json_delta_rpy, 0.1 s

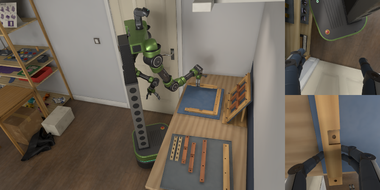R 575 77 861, -1 0 -100, -51 -86 0, 35, tips 0 -26 145, 12 26 147, -12 26 147. L 90 216 684, 7 -3 -100, -92 39 -7, 126, tips 0 75 145, 12 -74 147, -12 -74 147. Base. Camera -122 -1704 2205, 4 80 -60, 98 -15 -13

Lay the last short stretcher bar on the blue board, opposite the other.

{"right": {"position": {"x": -0.1, "y": 1.2, "z": -9.4}, "rotation": {"roll": -0.6, "pitch": -0.7, "yaw": 0.0}, "grip": 0.16}}
